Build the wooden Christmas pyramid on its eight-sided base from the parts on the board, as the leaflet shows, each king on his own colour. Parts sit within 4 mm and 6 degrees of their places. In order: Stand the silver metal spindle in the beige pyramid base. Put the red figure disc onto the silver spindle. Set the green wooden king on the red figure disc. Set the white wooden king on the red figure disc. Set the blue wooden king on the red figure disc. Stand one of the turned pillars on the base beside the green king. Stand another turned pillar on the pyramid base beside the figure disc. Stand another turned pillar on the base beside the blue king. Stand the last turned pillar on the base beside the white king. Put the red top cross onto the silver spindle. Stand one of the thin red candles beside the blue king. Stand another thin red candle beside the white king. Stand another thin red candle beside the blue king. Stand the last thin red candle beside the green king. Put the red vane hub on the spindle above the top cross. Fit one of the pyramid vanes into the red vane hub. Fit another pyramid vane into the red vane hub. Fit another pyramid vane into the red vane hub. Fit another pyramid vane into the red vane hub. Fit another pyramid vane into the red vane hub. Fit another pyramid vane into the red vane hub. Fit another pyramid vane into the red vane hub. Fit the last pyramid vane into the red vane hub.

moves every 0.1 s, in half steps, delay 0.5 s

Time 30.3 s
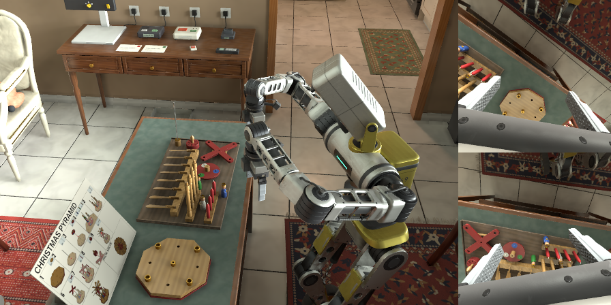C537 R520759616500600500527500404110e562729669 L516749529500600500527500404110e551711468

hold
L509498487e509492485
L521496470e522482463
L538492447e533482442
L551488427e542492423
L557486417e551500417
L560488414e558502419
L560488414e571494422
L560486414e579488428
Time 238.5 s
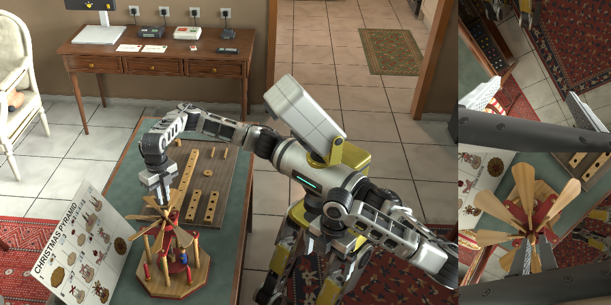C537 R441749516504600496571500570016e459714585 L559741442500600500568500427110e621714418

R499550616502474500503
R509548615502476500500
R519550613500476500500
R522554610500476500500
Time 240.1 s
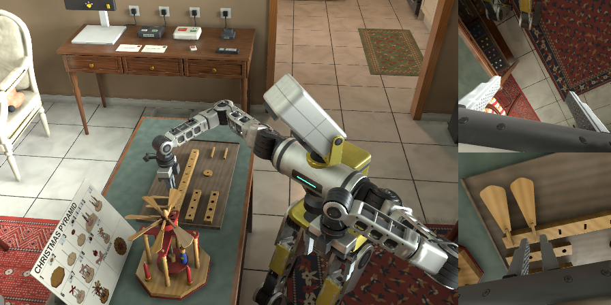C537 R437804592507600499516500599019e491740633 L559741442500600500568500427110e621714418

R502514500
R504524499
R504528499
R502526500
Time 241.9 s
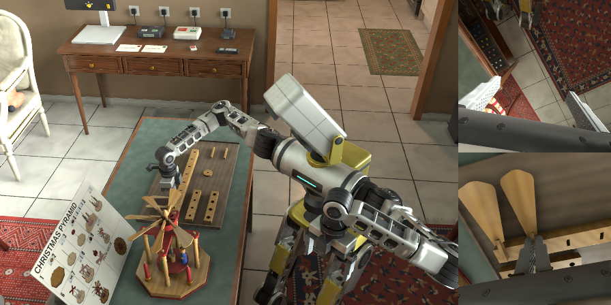C537 R438817591507600499516500599005e490741632 L559741442500600500568500427110e621714418

R499386496500526500500e498506499
R496386483502538500500e478498487
R489392464502548500500e456484474
R479410441502560500500
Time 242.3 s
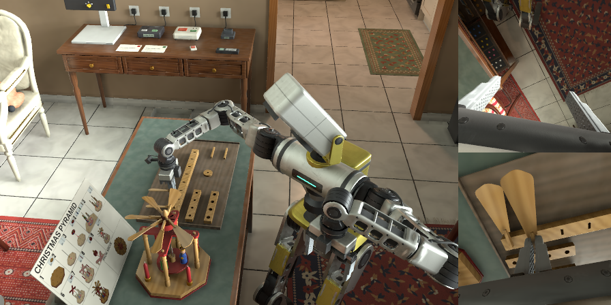C537 R438804591506600499519500598005e492741634 L559741442500600500568500427110e621714418

R474430424500568500500
R473448412500572502500
R474460408502572501500
R480468408502572501500
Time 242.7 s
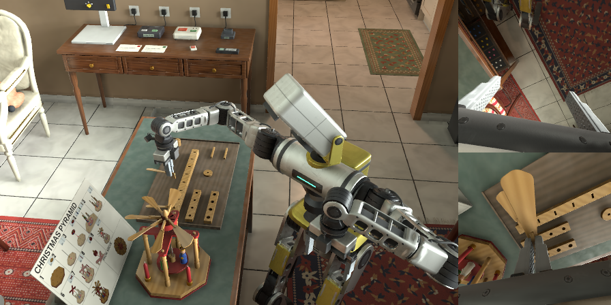C537 R437780589505600497542500591005e492742633 L559741442500600500568500427110e621714418

R487470410500574502500
R500470411500574502500
R511470413502572500500
R524470415502572500500
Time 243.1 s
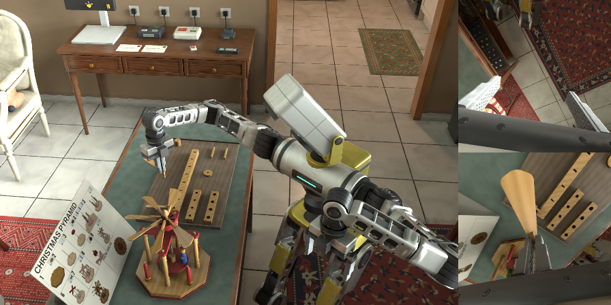C537 R432766572503600497581500558005e479735625 L559741442500600500568500427110e621714418

R534470417500574500500e476466448
R543470419500574500500e481464449
R550470421502574500500e482468445
R554474420501572498500e485466442
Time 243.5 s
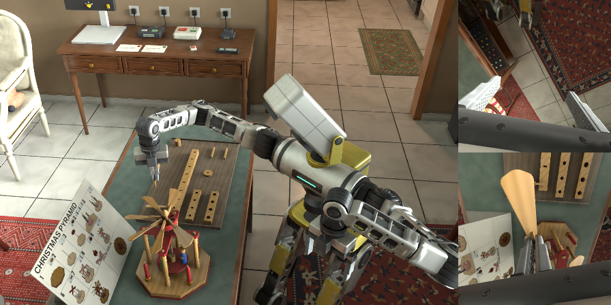C537 R430759552500600498600500507005e468727612 L559741442500600500568500427110e621714418

R551482425500566498500
R535506450500546498500
R517528477500524498500
R506524492500510498500
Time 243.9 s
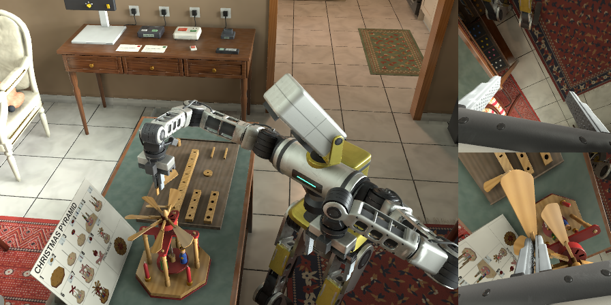C537 R437753535499600499591500459005e462720600 L559741442500600500568500427110e621714418

R501510498
hold
hold
R509502487
